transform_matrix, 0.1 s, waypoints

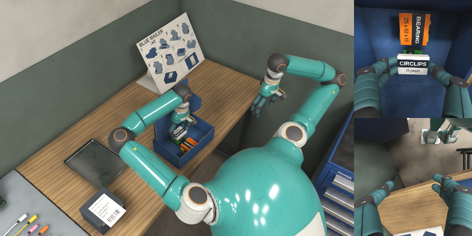R 276 -288 178, 1 0 -100, -2 100 0, 81, tips 0 -50 146, 12 48 147, -12 48 147. L 456 30 69, 7 3 -100, -20 98 1, 59, tips 0 38 145, 12 -38 146, -12 -38 146. Base. Camera -254 541 1053, 57 -40 -72, -58 -81 0
right matrix: -1.000 -0.021 0.010 0.276 -0.021 1.000 -0.003 -0.288 -0.010 -0.003 -1.000 0.178; gripper: 0.081; thumb: 0.000 -0.050 0.146; index: 0.012 0.048 0.147; middle: -0.012 0.048 0.147
left matrix: -0.977 -0.204 0.066 0.456 -0.203 0.979 0.028 0.030 -0.071 0.013 -0.997 0.069; gripper: 0.059; thumb: 0.000 0.038 0.145; index: 0.012 -0.038 0.146; middle: -0.012 -0.038 0.146
base: 0.000 0.000 0.000

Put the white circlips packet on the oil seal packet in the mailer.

right matrix: -1.000 -0.023 0.014 0.276 -0.023 1.000 -0.007 -0.288 -0.013 -0.008 -1.000 0.177; gripper: 0.082; thumb: 0.000 -0.049 0.146; middle: -0.012 0.048 0.146
left matrix: -0.977 -0.202 0.069 0.460 -0.201 0.979 0.023 0.029 -0.072 0.009 -0.997 0.053; gripper: 0.044; thumb: 0.000 0.029 0.144; index: 0.012 -0.030 0.145; middle: -0.012 -0.030 0.145
base: -0.001 0.000 0.000
